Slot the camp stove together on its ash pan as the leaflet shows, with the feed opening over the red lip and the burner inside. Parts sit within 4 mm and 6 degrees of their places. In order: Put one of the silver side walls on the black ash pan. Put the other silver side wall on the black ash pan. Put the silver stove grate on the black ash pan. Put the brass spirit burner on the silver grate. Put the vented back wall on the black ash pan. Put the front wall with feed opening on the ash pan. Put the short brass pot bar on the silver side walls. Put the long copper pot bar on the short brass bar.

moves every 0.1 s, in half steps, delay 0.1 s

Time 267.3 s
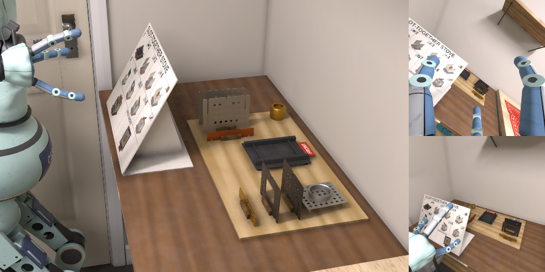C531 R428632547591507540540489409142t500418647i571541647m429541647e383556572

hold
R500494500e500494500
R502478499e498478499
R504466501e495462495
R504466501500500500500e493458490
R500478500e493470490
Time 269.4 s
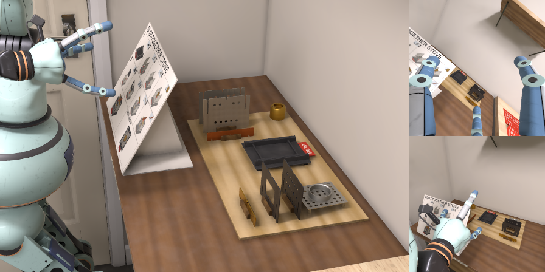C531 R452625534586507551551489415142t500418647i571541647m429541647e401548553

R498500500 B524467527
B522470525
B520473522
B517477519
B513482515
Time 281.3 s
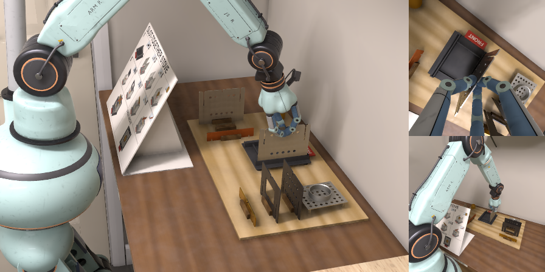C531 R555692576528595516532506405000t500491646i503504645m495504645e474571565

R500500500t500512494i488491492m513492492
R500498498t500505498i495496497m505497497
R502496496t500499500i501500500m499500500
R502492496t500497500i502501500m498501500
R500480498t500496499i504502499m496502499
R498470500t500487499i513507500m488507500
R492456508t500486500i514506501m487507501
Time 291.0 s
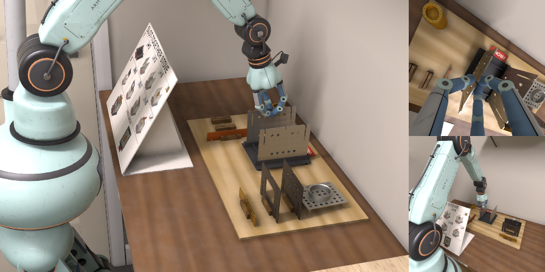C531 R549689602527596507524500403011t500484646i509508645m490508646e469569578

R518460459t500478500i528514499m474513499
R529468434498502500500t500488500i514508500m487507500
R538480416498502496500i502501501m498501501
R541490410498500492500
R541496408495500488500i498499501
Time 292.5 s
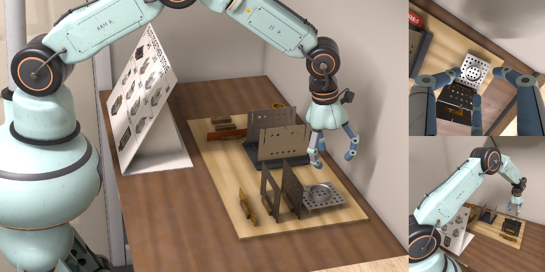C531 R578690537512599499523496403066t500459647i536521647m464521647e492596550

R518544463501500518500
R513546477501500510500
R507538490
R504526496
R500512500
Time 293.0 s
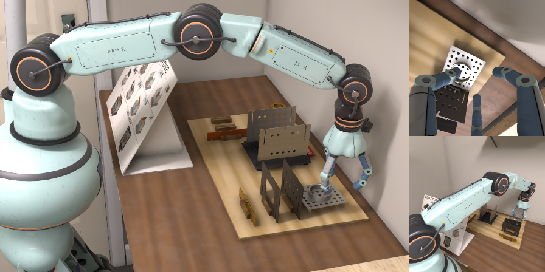C531 R581702530500600500523500403066t500459647i536521647m464521647e499614545

R500504500
hold
hold
hold
R500496504500494500500
R498494506500488500500
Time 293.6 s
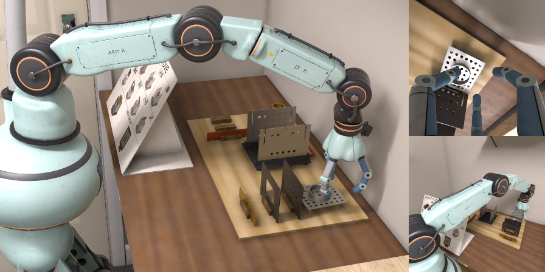C531 R581702530501600500525500403066t500459647i536521647m464521647e499614546

R498494508500478500500
R498496508500470500500
R498498508500460502500
R498498508500450502500
R498498508500444500500
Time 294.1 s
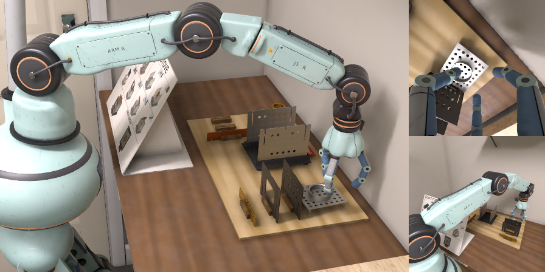C531 R581701532500600500551500414066t500459647i536521647m464521647e499613547

R498498508500440500500
R498500508500438500500
R498500508500438500500
R496500508500438500500
R496500508500436502500
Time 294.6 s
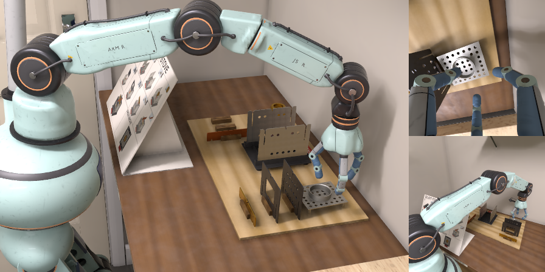C531 R580701535500600499592499461066t500459647i536521647m464521647e498610548

R498500508500438502500
R500500508500442500500
R498500508500446500500
R498502506500452500500
R498502506502462500500
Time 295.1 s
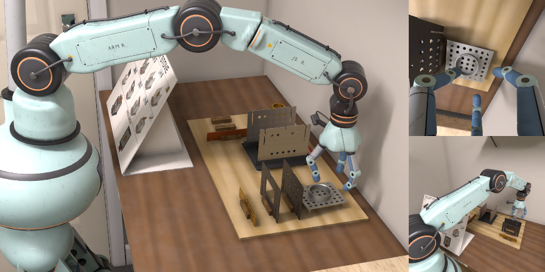C531 R580701537500600499599500510066t500459647i536521647m464521647e498610549

R498502508502472500500
R498506508500484500500
R498508508500494500500
R498506506500498500500
hold
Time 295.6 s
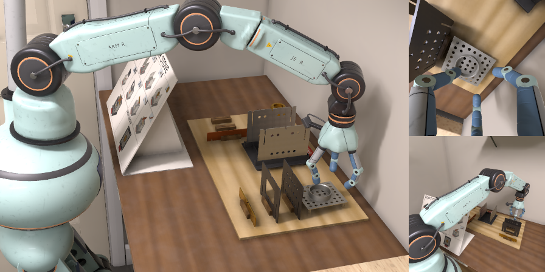C531 R579702539501600500596500529066t500459647i536521647m464521647e498609550

hold
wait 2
Rt500487500i496498501m504498501
hold
Rt500487500i496498502m504498502
Rt500489499i496498501m504498501
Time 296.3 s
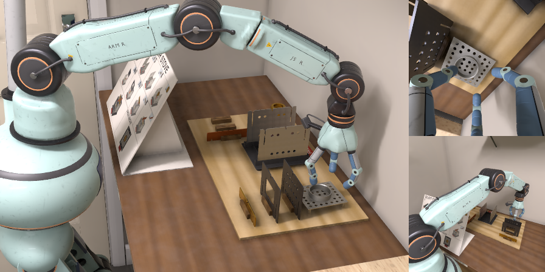C531 R579702539501600500596500529070t500448647i533519648m467519647e498609550

Rt500491499i496498501m504498501
Rt500493500i496498501m504498501
Rt500496500i496498501m504498501
Rt500496500i496498501m504498501
Rt500496500i496498501m504497501
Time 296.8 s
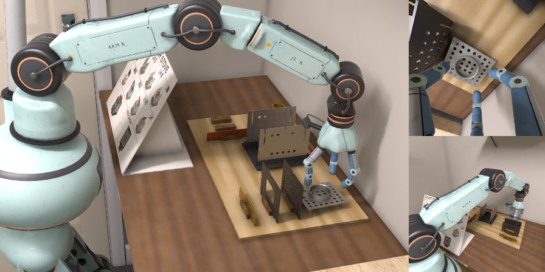C531 R579702539501600500596500529069t500436646i528516649m472517649e498609550

Ri496497501m504497501
Rt500497500i495497500m505497500
Rt500497500i494496499m506497499
Rt500499500m504498499
R504508500500500502500t500499500i496498499m504498499
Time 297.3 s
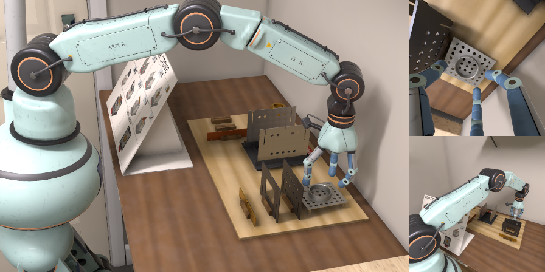C531 R579702539501600500596500529062t500431646i521512650m479512650e498609550

R506516498t500499500i496498499m503498499
R504520498500500502500m503498500
R502522500i497498500m503498500
R502522500i497498500m503498500
R502520500t500499500i497498499m504498499
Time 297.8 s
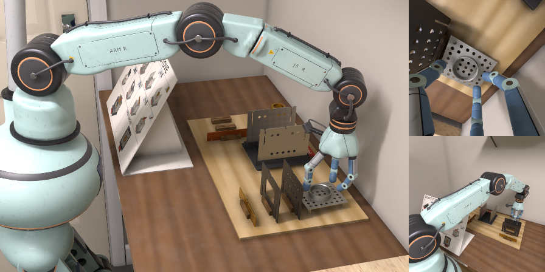C531 R580707539499600500596501529056t500430646i516510649m483510649e500615550

R500516500i496497499m504498499
R500510500i496497499m504498499
Ri496498499m504498499
Ri496498499m504497499
R500500500
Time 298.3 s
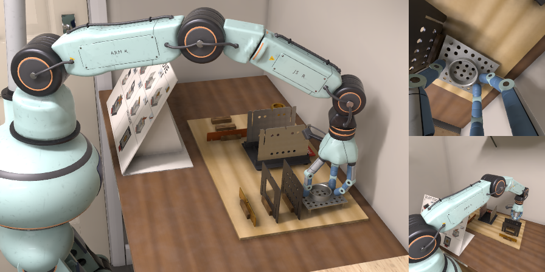C531 R580710539499600500596501528048t500429646i511506648m489507648e500616550

Ri498499499m502498499
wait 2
Rt500509502
hold
Rt500509501
Rt500509501
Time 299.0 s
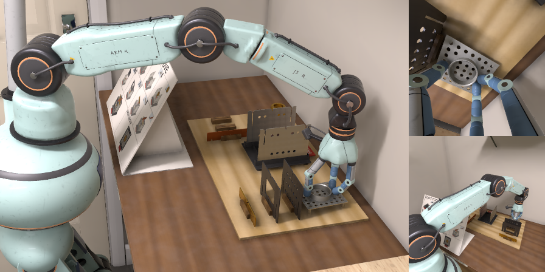C531 R580710538499600500596501528040t500436648i509505647m491505647e500616550

Rt500510501
Rt500510501i500499500
Rt500510501i500497500m501499500
Rt500510500i500495499m501498499
Rt500510500i499494498m501496499
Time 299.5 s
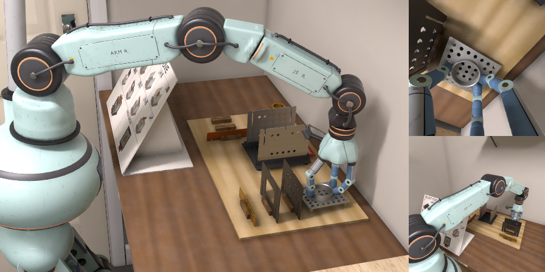C531 R580710539499600500596501528037t500443649i509508647m491507647e500616550

Ri498494498m502494498
Ri498495498
hold
R500498500
R500484500
R498466502500500498500
R492448508498500494500
R487434517497500488500
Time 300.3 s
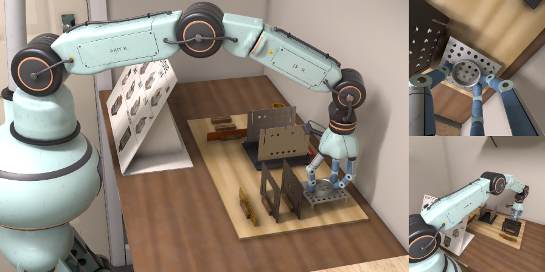C531 R580702540503600499596498529037t500443649i509508647m491507647e498609551

R479424527499502480500
R472422538499502474500
R465422550499502476500
R457426560501502480500
R454434567503504488500
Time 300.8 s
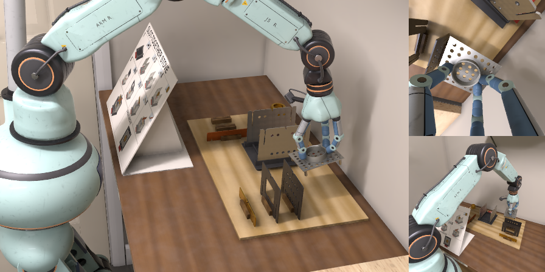C531 R573682551523597498594479527037t500443649i509508647m491507647e482579558

R452440571504504498500
R452450575504502506500
R450456579505502512500
R450466583503502520500
R450478583502502528500
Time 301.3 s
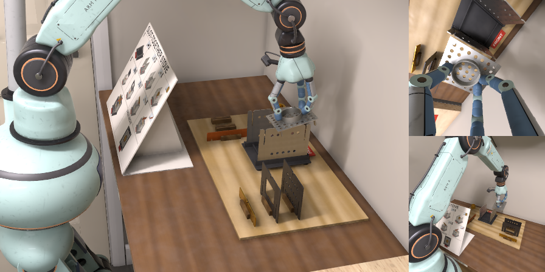C531 R559669572517598501596483524037t500443649i509508647m491507647e470567566

R454498577500504528500
R460514568497502524500
R471532548499500516500
R484542529500502508500
R493540512
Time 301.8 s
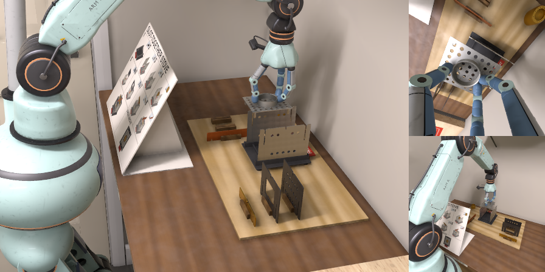C531 R548675588499600499598501521037t500443649i509508647m491507647e473571573

R498528502
R500514500
hold
hold
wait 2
R508506498500498502500
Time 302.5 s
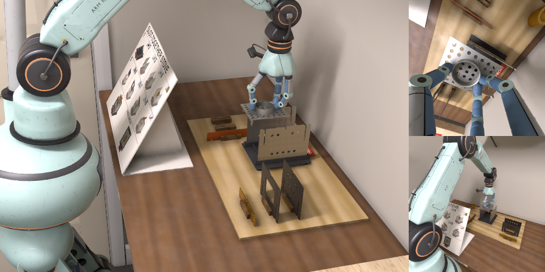C531 R548678589499600500598501521037t500443649i509508647m491507647e474572574

R516514499502496504500
R522526501
R524536503
R526548507
R529554508
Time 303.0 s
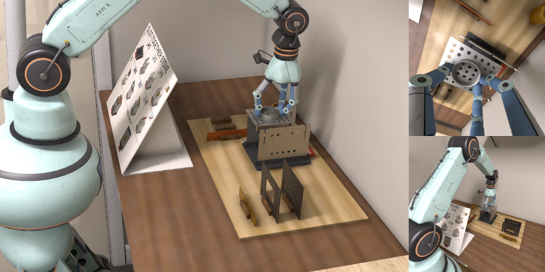C531 R553685589498600501597502523037t500443649i509508647m491507647e481580574

R524558507
R520558505
R512550501
R506544500
R502536500
